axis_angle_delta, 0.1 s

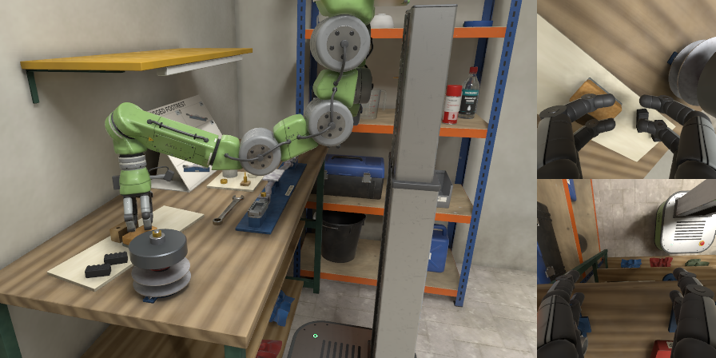R 137 -518 83, 0 0 -100, 0 100 0, 126, tips 18 -74 147, 18 74 147, -18 74 147, -18 -74 147. L 516 356 67, -8 11 -99, -47 87 14, 29, tips 18 23 131, 18 -22 131, -18 -22 131, -18 23 131. Base. Camera 4 1104 505, 24 -91 -35, -97 -25 -1

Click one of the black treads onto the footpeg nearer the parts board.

right position: 0.0 0.0 0.0; index: 0.0 0.0 0.0; middle: 0.0 0.0 0.0
left position: 2.4 4.9 -0.3; rotation: 0.25 -0.30 0.92 2.7; gripper: 2.9; thumb: 0.0 0.0 0.1; middle: 0.0 -0.1 0.0; ring: 0.0 0.0 0.0
